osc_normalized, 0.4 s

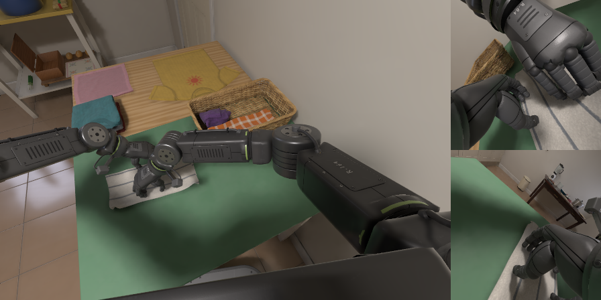R 409 178 822, 0 1 -100, -16 99 1, 38, tips 13 14 104, 18 65 105, 3 65 105, -10 65 102, -23 67 92. L 504 193 822, 0 -1 -100, -19 98 -1, 38, tips 13 -13 104, 18 -64 105, 3 -64 105, -11 -65 102, -23 -67 91. Base. Head -8 55. Camera 126 -8 1412, 57 -8 -82, -14 -99 0

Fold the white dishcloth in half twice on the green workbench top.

[-0.001, 0.001, -0.039, -0.001, 0.002, 0.004, 0.05, 0.000, 0.000, 0.000, 0.000, 0.000, 0.000, 0.000, 0.000, 0.000, 0.000, 0.000, 0.000, 0.000, 0.000, 0.000, -0.002, -0.002, -0.043, 0.008, -0.010, 0.010, 0.05, 0.000, 0.000, 0.000, 0.000, 0.000, 0.000, 0.000, 0.000, 0.000, 0.000, 0.000, 0.000, 0.000, 0.000, 0.000, 0.000, 0.000, 0.000, 0.000, 0.000]
